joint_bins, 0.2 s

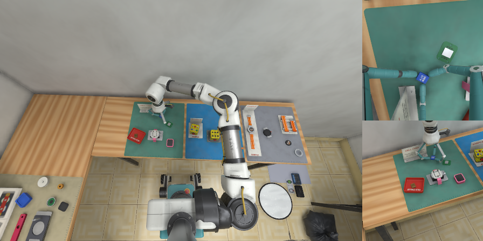R joints 109 4 -115 71 -70 72 99, 571 117 -20, 0 0 -100, -79 61 0, 30, tips 0 -21 167, 19 11 167, -19 11 168. Torso joints 264. Camera 136 -5 913, 40 -1 -92, -3 -100 0

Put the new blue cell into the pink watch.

128 128 128 128 128 128 128 41 128 130 128 126 127 128 130 127 128 128
